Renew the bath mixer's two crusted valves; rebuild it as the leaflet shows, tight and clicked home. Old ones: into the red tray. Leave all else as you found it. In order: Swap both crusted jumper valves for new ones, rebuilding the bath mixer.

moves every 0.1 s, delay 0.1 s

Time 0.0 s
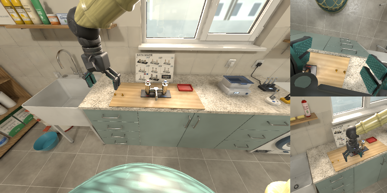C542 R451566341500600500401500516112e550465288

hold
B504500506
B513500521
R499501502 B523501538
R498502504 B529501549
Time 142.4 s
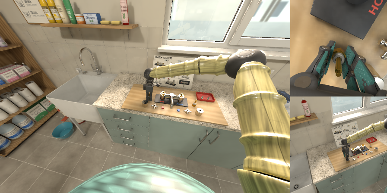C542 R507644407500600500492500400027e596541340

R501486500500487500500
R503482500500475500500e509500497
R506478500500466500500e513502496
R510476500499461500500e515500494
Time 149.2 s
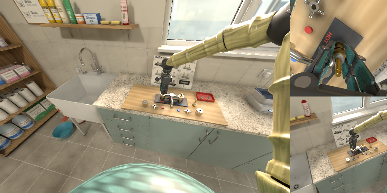C542 R536624406499600500502500600027e594504322

R500494500500511499500e492494498
hold
hold
R500494500501499500518
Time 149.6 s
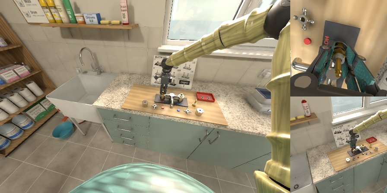C542 R536624406500600500529500596027e589501321

hold
hold
R500502500
R500502500499497500500
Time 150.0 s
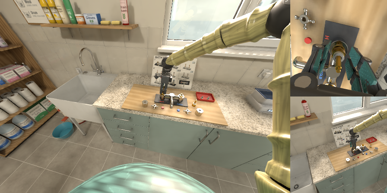C542 R536622407500600501529499596045e589500321

R500501500499478500500
R500500500500458500500e522516504
R500501500500449500500e528521504
R500501500500447500500
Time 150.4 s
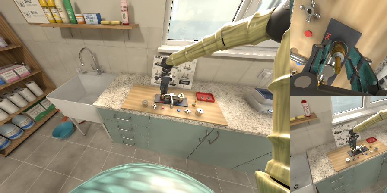C542 R536623407500600500497500600045e594504322

R500501500500446500500e523521503
R499499499500447500500
R499500499499448501500e521522504
R500501500499447501500
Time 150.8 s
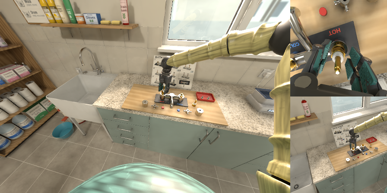C542 R536623407500600500425500566045e604512323

R500502501500447500500e517521503
R499500500500447500500
R499500499500447500500e514519502
R500500500500447500500
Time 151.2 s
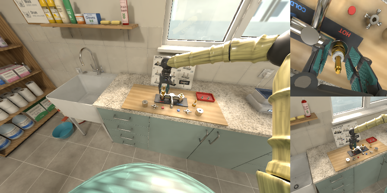C542 R536623407500600500400500492045e611521324

R500501500500447500500e512518502
R500500500500447501500
R499501499499447501500e510517502
R499500500500447500500e508517503
